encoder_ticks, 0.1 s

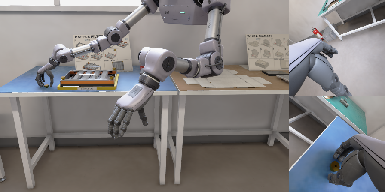R joints 44 13 31 -8 -42 28, 670 -458 798, 0 0 -100, 86 -50 0, 41, tips 15 19 124, 23 74 126, 5 75 125, -13 74 122, -34 75 109. L joints 22 22 84 23 -70 -2, 594 424 885, 0 0 -100, -100 0 0, 96, tips 15 12 123, 26 -105 124, 5 -106 125, -16 -106 122, -40 -102 103. Torso joints 480. Base. Camera 908 997 1225, -51 -79 -34, -84 54 1
2545,2192,2402,1960,1574,2371,41,15,19,124,23,74,126,5,75,125,-13,74,122,-34,75,109,2300,2302,3007,2310,1253,2022,96,15,12,123,26,-105,124,5,-106,125,-16,-106,122,-40,-102,103,480,0,0,2048

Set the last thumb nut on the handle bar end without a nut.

2543,2191,2403,1958,1576,2372,41,15,18,124,22,74,126,5,75,125,-13,74,121,-34,75,109,2301,2302,3007,2310,1253,2022,96,15,12,123,26,-105,124,5,-106,125,-16,-106,122,-40,-102,103,480,0,0,2048
